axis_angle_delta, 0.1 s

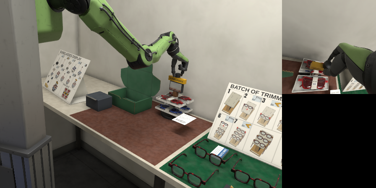R 639 -449 255, 1 0 -100, 68 -73 1, 20, tips 16 22 125, 15 69 126, 6 45 69, -10 42 62. Base. Camera -637 -585 578, 91 24 -34, 28 -96 7

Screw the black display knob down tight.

position: 0.0 0.0 0.0; rotation: 0.16 0.82 -0.55 0.1; gripper: 1.4; thumb: -1.7 0.6 0.0; index: 1.6 -0.5 0.0; middle: 0.0 0.0 -0.1; ring: 0.0 0.0 -0.1
base: 0.0 0.0 0.0
